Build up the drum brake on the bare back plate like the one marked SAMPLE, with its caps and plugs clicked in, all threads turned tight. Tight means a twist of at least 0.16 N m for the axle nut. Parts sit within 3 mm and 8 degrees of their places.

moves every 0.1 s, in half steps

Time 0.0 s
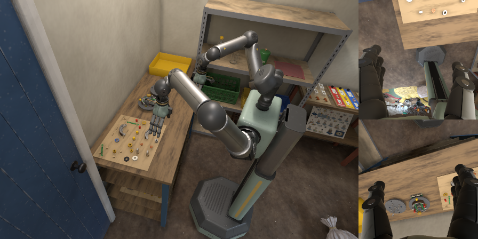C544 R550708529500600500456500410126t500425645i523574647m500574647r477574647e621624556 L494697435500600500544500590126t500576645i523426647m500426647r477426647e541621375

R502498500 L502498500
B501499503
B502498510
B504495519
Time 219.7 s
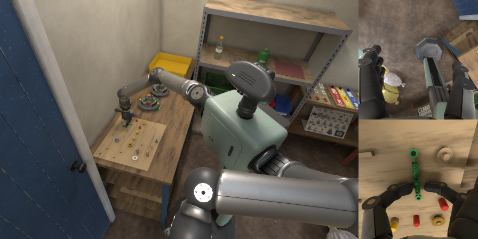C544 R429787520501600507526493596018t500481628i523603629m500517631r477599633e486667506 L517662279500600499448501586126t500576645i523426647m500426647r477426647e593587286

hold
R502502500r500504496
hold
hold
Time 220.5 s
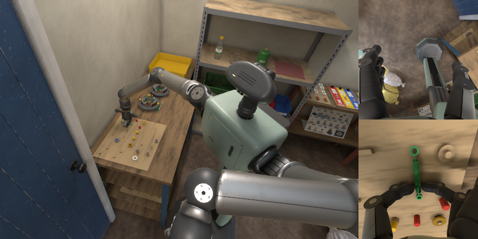C544 R429787519501600506526494596012t500484628i523603629m500514631r477598633e486667506 L517662279500600500448500586126t500576645i523426647m500426647r477426647e593587286

Rt500503501m500495500
R502500502t500503501m500495500
Rt500503500m500495500
Rt500499500m500499500
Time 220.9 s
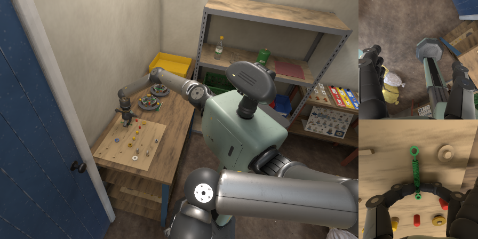C544 R429787519501600506526493596005t500487629i523603629m500509631r477598633e486667506 L517662279500600500448500586126t500576645i523426647m500426647r477426647e593587286

Rt500500499i500498502m500497498r500503497
Rt500502498i500494505m500495496r500499500
Rt500502499m500496497r500497502
Rt500503499i500494505m500495498r500497502
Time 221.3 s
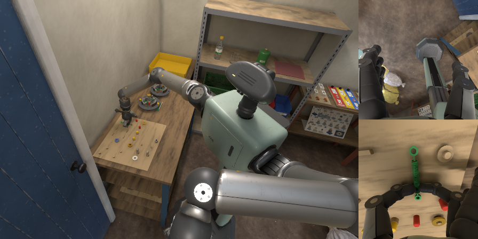C544 R429787520501600506526493596004t500486628i523598633m500508630r477593637e486667506 L517662279500600499448501586126t500576645i523426647m500426647r477426647e593587286

Ri500494505m500496499r500498501
Ri500494505
Ri500494505r500502499
Ri500497502
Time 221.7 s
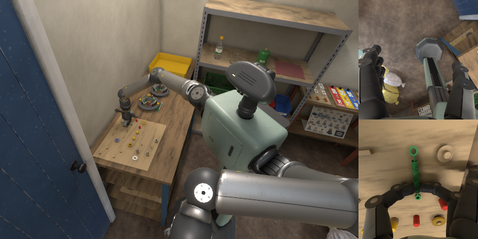C544 R429787520501600507526493596004t500486628i523591638m500508630r477589640e486667506 L517662279500600499448500586126t500576645i523426647m500426647r477426647e593587286

hold
R504496500
R504494500i500498501r500501499
R502490500
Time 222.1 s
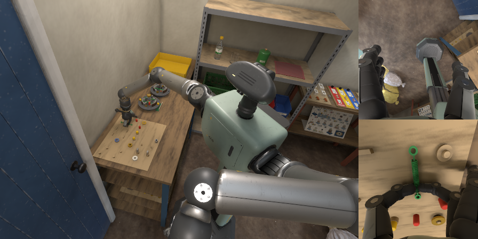C544 R429787520501600507526493596003t500487628i523590639m500507630r477590640e486667506 L517662279500600499448501586126t500576645i523426647m500426647r477426647e593587286

R502486498t500503499i500497502m500496498
R502480498i500497502
R504466500
R506448504
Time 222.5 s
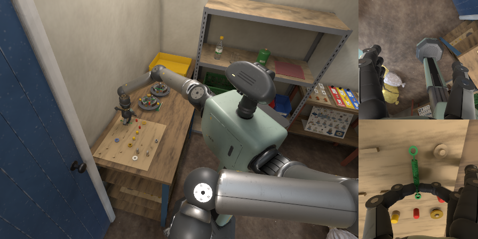C544 R429781520501600507526493596003t500487628i523587641m500507630r477587641e488664508 L517662279500600499448501586126t500576645i523426647m500426647r477426647e593587286

R515430513
R526418524
R543414541
R556416558502498500500
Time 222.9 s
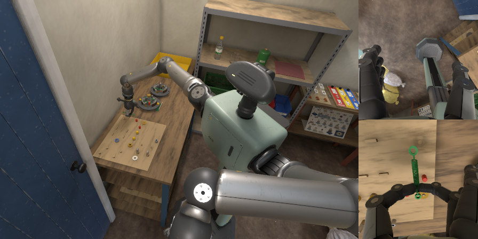C544 R436764527501600507525493596003t500487628i523587641m500507630r477587641e497655515 L517662279500600499448501586126t500576645i523426647m500426647r477426647e593587286

R569430571e567460535
R578444581
R582464584500500500500
R583478588
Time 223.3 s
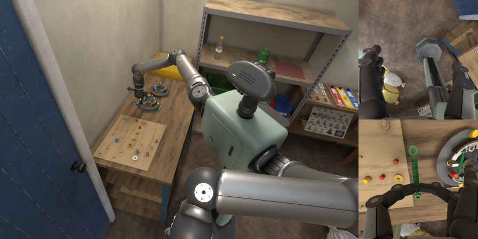C544 R450753543501600508525492597003t500487628i523587641m500507630r477587641e513645523 L517662279500600500448500586126t500576645i523426647m500426647r477426647e593587286

R578490583502498500500
R572496575
R563498562e522478502
R547498547e504472496
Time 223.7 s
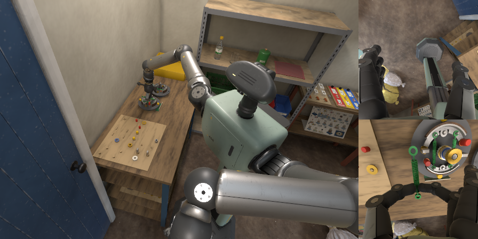C544 R465752560501600509524491597003t500487628i523587641m500507630r477587641e521639524 L517662279500600499448500586126t500576645i523426647m500426647r477426647e593587286

R530498528e496478494
R515496515e496488496
R508498505e494492496
Re494494496
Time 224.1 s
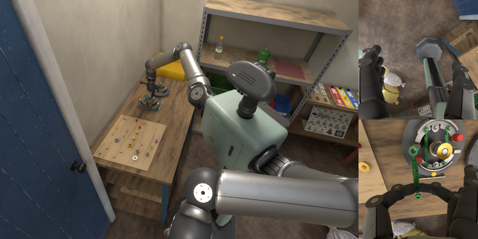C544 R469752564501600509524491597003t500487628i523587641m500507630r477587641e520635523 L517662279500600500448501586126t500576645i523426647m500426647r477426647e593587286

hold
hold
hold
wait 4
R502498500 B498498500
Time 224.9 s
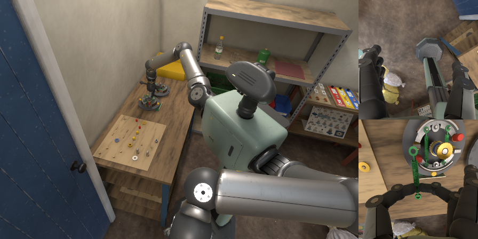C544 R469752564501600509524491597003t500487628i523587641m500507630r477587641e520635523 L517662279500600499448501586126t500576645i523426647m500426647r477426647e593587286

B492492500
B484484500
B476475501
B469468501
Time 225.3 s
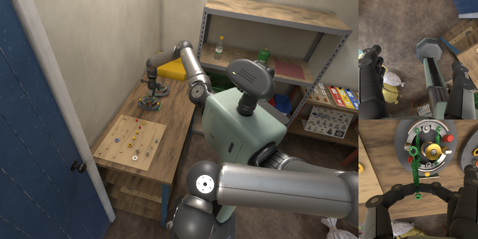C544 R471751572501600510524490597003t500487628i523587641m500507630r477587641e522635532 L519663286500600500448500586126t500576645i523426647m500426647r477426647e595587295

R503504508 B463462501
B458458500
R500500500 B456456500
B456455501
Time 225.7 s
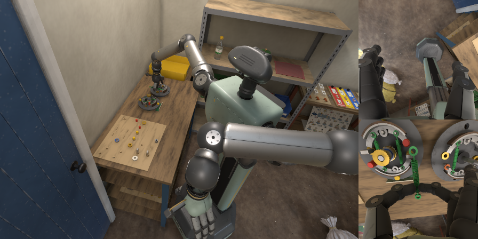C544 R476752594501600509524491597003t500487628i523587641m500507630r477587641e527635557 L524662310500600499448501586126t500576645i523426647m500426647r477426647e601587319

B456455501
B458457501
B462461500
B468467500
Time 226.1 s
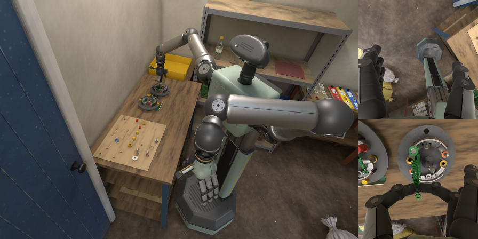C544 R482752623501600509523491597003t500487628i523587641m500507630r477587641e533635582 L531662339500600499448501585126t500576645i523426647m500426647r477426647e607587345

B473473500
B481481501
B489489500
hold
